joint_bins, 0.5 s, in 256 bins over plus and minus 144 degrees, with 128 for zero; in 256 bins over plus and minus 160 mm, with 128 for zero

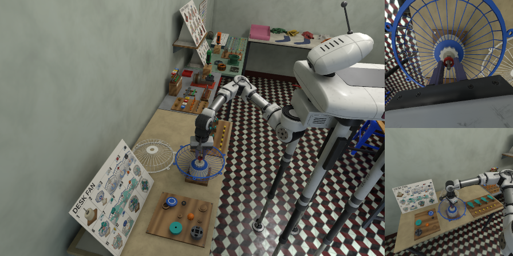R joints 55 104 -92 118 -78 83 148, 665 30 142, -1 -1 -100, 100 7 -1, 25. Torso joints 649. Base. Camera 732 970 1044, -1 -79 -61, -100 -2 5

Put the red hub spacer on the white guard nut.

128 127 127 128 127 127 128 0 128 128 128 128
